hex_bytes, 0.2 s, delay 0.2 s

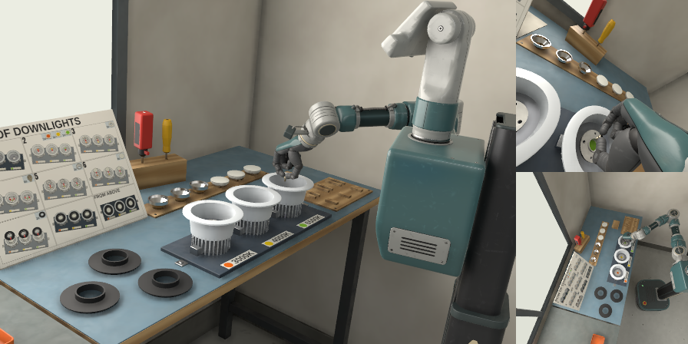R 128 559 1559, 1 100 1, -64 0 77, 0, tips 17 35 106, 19 54 108, 7 44 69, -10 41 61, -21 40 56. Base. Camera 664, 3 33 94, 100 -9 0

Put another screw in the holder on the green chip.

8037FA80C800800800FFF800800800800800800800800800800800800800800800800800800
